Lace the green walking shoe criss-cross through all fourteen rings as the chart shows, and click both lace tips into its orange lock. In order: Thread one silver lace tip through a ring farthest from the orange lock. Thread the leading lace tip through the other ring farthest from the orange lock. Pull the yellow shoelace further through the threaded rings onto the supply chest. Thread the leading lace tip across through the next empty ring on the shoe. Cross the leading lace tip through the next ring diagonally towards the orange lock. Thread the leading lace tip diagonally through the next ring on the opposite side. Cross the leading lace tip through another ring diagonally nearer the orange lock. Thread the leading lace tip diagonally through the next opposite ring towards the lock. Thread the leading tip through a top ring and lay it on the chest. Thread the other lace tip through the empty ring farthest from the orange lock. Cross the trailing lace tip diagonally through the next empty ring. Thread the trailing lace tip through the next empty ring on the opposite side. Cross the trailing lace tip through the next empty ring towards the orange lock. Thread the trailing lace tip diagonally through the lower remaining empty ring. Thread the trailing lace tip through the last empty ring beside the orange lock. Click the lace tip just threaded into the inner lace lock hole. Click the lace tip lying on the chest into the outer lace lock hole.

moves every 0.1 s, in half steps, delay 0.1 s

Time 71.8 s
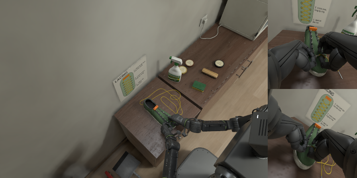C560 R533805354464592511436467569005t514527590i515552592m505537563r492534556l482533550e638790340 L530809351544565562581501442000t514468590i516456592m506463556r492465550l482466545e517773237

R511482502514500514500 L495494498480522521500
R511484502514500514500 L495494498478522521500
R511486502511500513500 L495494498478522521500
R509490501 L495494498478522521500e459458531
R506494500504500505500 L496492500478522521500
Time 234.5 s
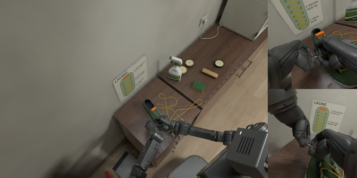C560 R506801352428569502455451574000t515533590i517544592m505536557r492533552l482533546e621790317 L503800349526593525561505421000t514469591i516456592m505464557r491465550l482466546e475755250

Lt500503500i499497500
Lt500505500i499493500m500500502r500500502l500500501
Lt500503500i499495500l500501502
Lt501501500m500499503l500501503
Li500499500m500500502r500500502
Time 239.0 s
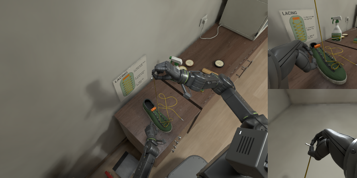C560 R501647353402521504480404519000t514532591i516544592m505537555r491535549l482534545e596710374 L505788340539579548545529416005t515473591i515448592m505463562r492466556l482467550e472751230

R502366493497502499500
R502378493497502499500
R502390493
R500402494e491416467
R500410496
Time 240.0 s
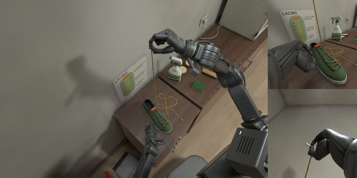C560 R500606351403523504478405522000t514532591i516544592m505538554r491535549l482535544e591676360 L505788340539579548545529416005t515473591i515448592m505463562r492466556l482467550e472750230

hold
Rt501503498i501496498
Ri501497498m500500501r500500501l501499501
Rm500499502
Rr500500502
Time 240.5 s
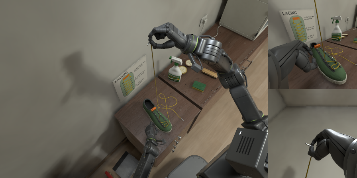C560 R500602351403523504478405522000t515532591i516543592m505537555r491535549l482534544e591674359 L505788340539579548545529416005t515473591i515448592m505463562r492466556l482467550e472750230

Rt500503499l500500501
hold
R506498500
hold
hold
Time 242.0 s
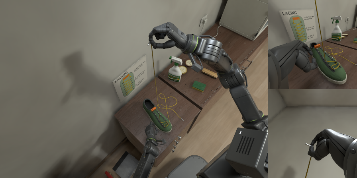C560 R500602351403523504478405522000t514532591i516543592m505537556r491535551l482534546e591674359 L505788340539579548545529416005t515473591i515448592m505463562r492466556l482467550e472750230

R579508542 L504498499
R607510559
R624510570e589532553
R632512573e597534550
R634512572t500504498i500496498
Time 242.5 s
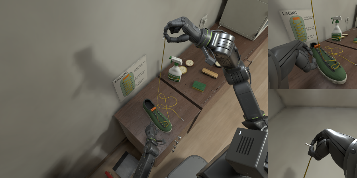C560 R515604360403523504479405522000t514532591i516544592m505537556r491535551l482534546e601679367 L505787340539579548545529416005t515473591i515448592m505463562r492466556l482467550e472750230

R634514572499500498500r500500499
R632518573499502496500t501505498i501495497m500501499l500500499
R628524575496504495500r500500498
R628532575493508492500m500501498
R624538576489512489500l501500499e592532511
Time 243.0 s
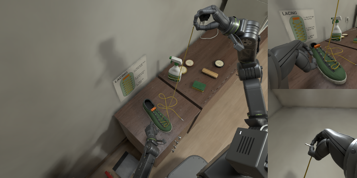C560 R544608376403524505478405524000t515532591i517544592m505537556r491535549l481534545e624688375 L506787340539579548545529416005t515473591i515448592m505463562r492466556l482467550e472750229

R621546573486516486500e598534504
R616554573483520483500
R611562570479524480500
R607570570478528476500
R597580567475528473500
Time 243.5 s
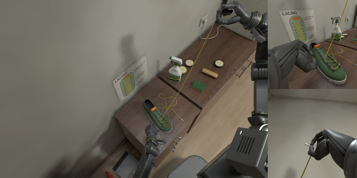C560 R568618392407534514473411537000t515532591i517544592m505538554r491535549l482534544e643695374 L506787340539579548545529416005t515473591i515448592m505463562r492466556l482467550e472750229

R589590564474528472500
R575606554471526470500
R558620544471524470500
R538632530474518472500
R518638519476512473500e570542470
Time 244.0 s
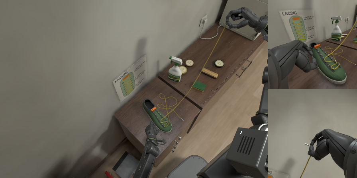C560 R584640404419554522467426559000t515532591i517544592m505538554r491535549l482534544e659703370 L506787340539579548545529416005t515473591i515448592m505463562r492466556l482467550e472750230

R498642507477506475500
R484644498480502476500
R475644491480500478500
R471644488481498479500
R471644488479498480500
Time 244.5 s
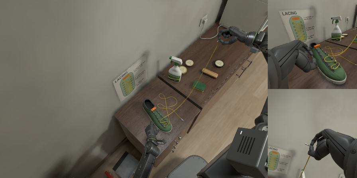C560 R583666405429568517460440569000t515532591i517544592m505538554r491535549l482534544e669709365 L506787340539579548545529416005t515473591i515448592m505463562r492466556l482467550e472750230

R471644488479498480500
R471644488481498479500
R469644486481498479500
R469644486481498479500
R469644486481498479500
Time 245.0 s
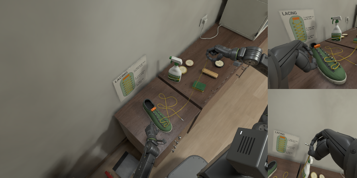C560 R577699403439579505451458576000t515532591i517544592m505538554r491535549l482534544e676714360 L506787340539579548545529416005t515473591i515448592m505463562r492466556l482467550e472750230

R468644485482498481500
R467642483483498483500
R465642482485498484500
R464642480488498485500e482528514
R463642476489498489500t501504498e478530515
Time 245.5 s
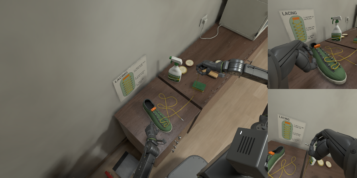C560 R570729400449586494446474580000t515532591i517544592m505538554r491535549l482534544e674718361 L506787340539579548545529416005t515473591i515448592m505463562r492466556l482467550e472750230

R461642472490498491500e476534516
R459640471493498494500
R457640467496498495500
R455638468497498497500
R455638466497498497500
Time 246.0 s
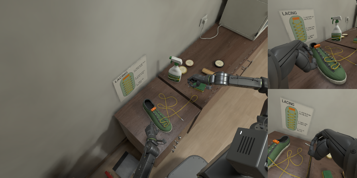C560 R562758395454588489444481580000t515532591i517544592m505538554r491535549l482534544e668727364 L506787340539579548545529416005t515473591i515448592m505463562r492466556l482467550e472750230

R453636463497496499500
R450636460496496501500 L502500499
R442628452497496508500 L507500506502496506500
R436622446495494515500 L513500516504490511500
R427612439494494522500 L521500531507484519500
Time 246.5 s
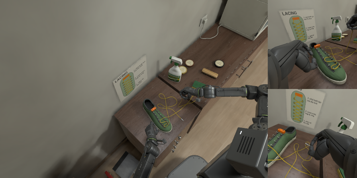C560 R551785388453587485442483579000t515532591i517544592m505538554r491535549l482534544e659744365 L506788341537579549546530416005t515473591i515448592m505463562r492466556l482467550e473752230

R420602433494492528500 L528502543507478523500e535562551
R417584431494492528500 L532502550508474527500e544570562
R420566433495494526500 L533504552509472529500e552572568
R430544442 L540512553509472529500e564574570
R439526449 L544524552509476524500e570570569
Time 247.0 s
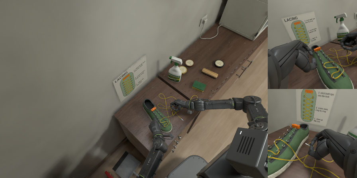C560 R534803375440577478441476577000t515532591i517544592m505538554r491535549l482534544e647764357 L511789350516581557552542426005t515473591i515448592m505463562r492466556l482467550e482766242

R447514458500500504500 L543538545507482517500e565558556
R456510466t500503498i499496497 L537544533
R470506477i499497498m500499501r500500501l500500501 L524534518502496506500
Rm500499502
hold
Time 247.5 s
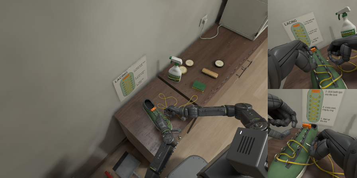C560 R525807368438575478441475577000t514532591i516544592m505537555r491535549l482534544e640770353 L517795358502579561554550433005t515473591i515448592m505463562r492466556l482467550e492774249

Rm500500502r500500501l501500501
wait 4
R499498498
L499498498
R497498499
R499498498
hold
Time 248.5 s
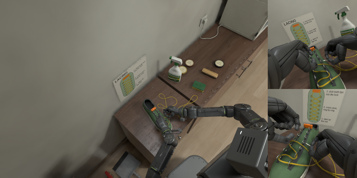C560 R524807368438575478441475577000t514532590i516544592m505537557r491535550l482534546e639770353 L517796358502579561554550433005t515473591i515448592m505463562r492466556l482467550e492774249

hold
R501498497503502497500 L502502499497498497500
R499498496504504494500 L501504502493498494500
R498496494505504491500 L499508503490496491500
R495496493505504491500e489498504 L499510503487494488500
R492494490e487500505 L500512504486494486500
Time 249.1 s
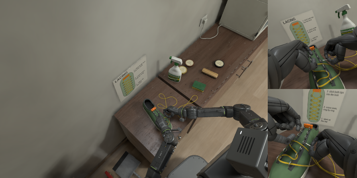C560 R524807368440578480442475577000t514532590i516544592m505537557r491535550l482534546e638771353 L517797358504581558557546432005t515473591i515448592m505463562r492466556l482467550e492774251

R489494487503502497500e486502501 L500514504486494486500
R485492482 L500512504487494488500
R482490481 L499508503489494489500
R485490484
R492494490
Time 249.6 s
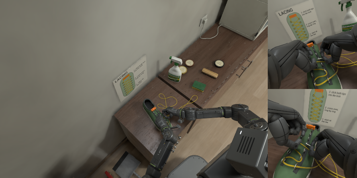C560 R521805365442579482442475578000t514532590i516544592m505537557r491535550l482534546e635772353 L517800359509586551563534431005t515473591i515448592m505463562r492466556l482467550e492774254

hold
L502500499
hold
hold
L503506503
L503514507498502501500
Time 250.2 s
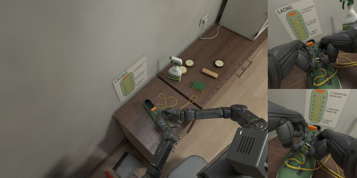C560 R520805364442579482442475578000t514532590i516544592m505537557r491535550l482534546e635772353 L517800359509586550564533431005t515473591i515448592m505463562r492466556l482467550e493774254

L504522511
L503524514
L504518509
hold
hold
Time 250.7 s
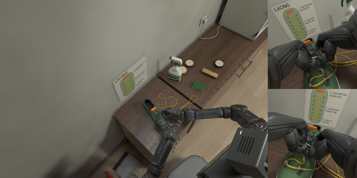C560 R520805364442579482442475578000t514532590i516544592m505537557r491535550l482534546e635772353 L518804362510587549563533430005t515473591i515448592m505463562r492466556l482467550e494775255

Lt499498500i500503500
Lt500495500i501505500
Li501505500
Lt500496500i500505500
Lt500497500i500505500
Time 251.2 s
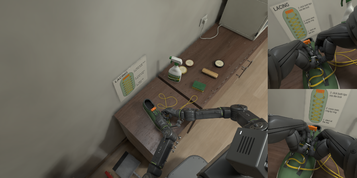C560 R520805364442579482442475578000t514532590i516544592m505537557r491535550l482534546e635772353 L518804362510587549563533430000t515469591i516453592m505463562r492466556l482467550e494775255

Lt500497500i501505500
Lt500501499i500501499
Lt501498498i501503498m500500499r500500499l500500499
Rt501502499 Lt501497497i501503497m500500497r500500497l500500498
Rt500501500i500499500 Lt501496498i501504498
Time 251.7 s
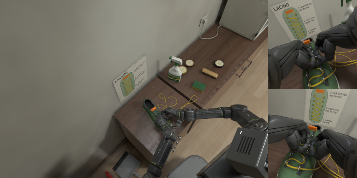C560 R520805364442579482442475578000t514532590i516544592m505537557r491535550l482534546e635772353 L518804362510587549563533430000t515468590i516456592m505463562r492466555l482467549e494775255

Rt500499500i500501500 Lm500500497l500500498
Rt500498500i500502500 Lt500498499i500503499m500500497r500500498l500500498
Rt500497500i500503500
Rt500496500i499505500m500500501r500500501l500500501 Lr500499498l500499499
Rt500495500i499507500m500500502r500500502l500499502
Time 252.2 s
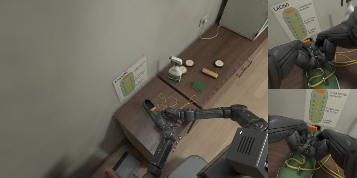C560 R520805364442579482442475578000t514530590i516546592m505537557r491535550l482534546e635772353 L518804362510587549563533430000t515468590i516456592m505463557r492467552l482467546e494775255

Rt500498500l500499503
Ri500503499m500500502r500500502
Rm500500502
R502498499m500500503r500500502l500500502
R509490501 L499498498495502504500
R516480502499500503500 L499496498490504508500
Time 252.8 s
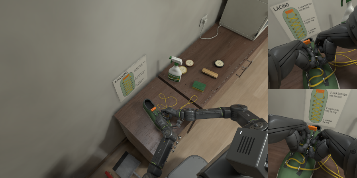C560 R520805364442579482442475578004t514527590i515552591m505537561r492535554l482533549e635771353 L518804362510587549563533430000t515468590i516456592m505463557r492466551l482466546e494775256

R517478504496500506500r500499501 L497494499484510513500
R517480506492500512500 L497494499479512517500e476474527
R513484506491500514500 L495492498475516518500
R513488506489500515500 L495492498473516519500
R512490504489500515500 L495490498471516520500
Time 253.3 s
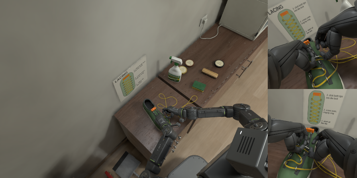C560 R523801366437575479444475579004t514527590i515552591m505537562r492534555l482533550e640770353 L517804362504593537554529421000t515468590i516457592m505463557r492466551l482466546e490770260

R512488504489500515500 L496490500471516520500
R511490502491500514500 L498490501471514520500
R510490503492500512500 L498490501473514519500
R507492502495500509500 L496488500476512516500
R504496500 L491486499483510511500
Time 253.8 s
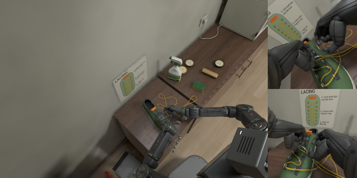C560 R525799366430567474446475580004t514527590i515552591m505537562r492534555l482533550e643770352 L516802361493598519542520412000t515468590i516457592m505463557r492466551l482466546e488765268

L491490499490506506500
L496492500495502504500
L497496499
hold
hold
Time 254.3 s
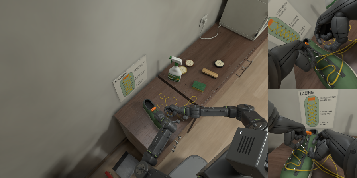C560 R525799367429566473446475581004t514527590i515552591m505537562r492534555l482533550e643770352 L514801361489599513539516409000t515468590i516457592m505463557r492466551l482466546e488763269

R499492498 L501496497497498499500
R499484498 L501494497
R499474498502502499500 L498490494497498499500
R497468497506502500500 L493488494
R494472496511504500500 L489486494
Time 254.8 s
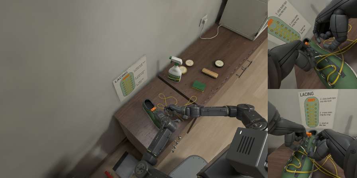C560 R525796367429566474447475581004t514527590i515552591m505537562r492534555l482533550e643770352 L514800361490599512540515409000t515468590i516457592m505463557r492466551l482466546e488763270

R492480497516506498500 L486486492
R492488497518508497500 L484486493502498495500
R490492495521510498500 L486488491505496490500
R490492497521510498500 L486490491509492479500e487496477
R490494497521510498500 L487492490512490471500
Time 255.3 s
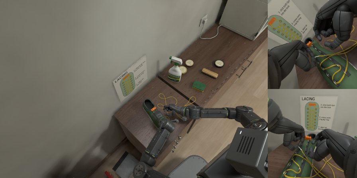C560 R523793367429570487451465580004t514527590i515552591m505537562r492534555l482533550e641773349 L511797360494599514542515410000t515468590i516457592m505463557r492466551l482466546e485762267

R490494497521508498500e483516485 L488492492515488466500
R490494495521508498500 L490492491517488466500
R492494497521508498500 L490494491517488466500
R491494495521508498500 L490492491517488466500
R492494497518508497500 L490494491516488464500
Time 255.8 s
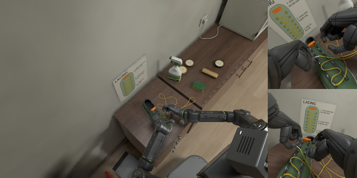C560 R521792367430572501454455577004t514527590i515552591m505537562r492534555l482533550e638777345 L510796359516596524553512416000t515468590i516457592m505463557r492466551l482466546e483763259

R492494497516508498500 L490494491517488466500
R493496498514508499500 L491494493514488469500
R495498498511506500500 L493496494512490476500
L496496495
hold
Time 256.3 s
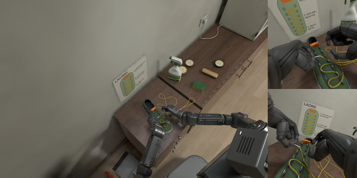C560 R520792367431572510457448574004t514527590i515552591m505537562r492534555l482533550e635779342 L508795358533588534561508421000t515468590i516457592m505463557r492466551l482466546e483765253

R502498499502500499500
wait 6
L504500499
hold
hold
L502498499
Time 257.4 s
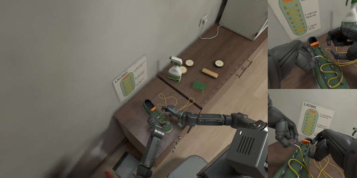C560 R520791367432572511457448574004t514527590i515552591m505537562r492534555l482533550e635779342 L508795358533588535561508421000t515468590i516457592m505463557r492466551l482466546e483766253

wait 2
R490500485
R478502472502500499500
R467508459503500497500
R462512457
R464518469
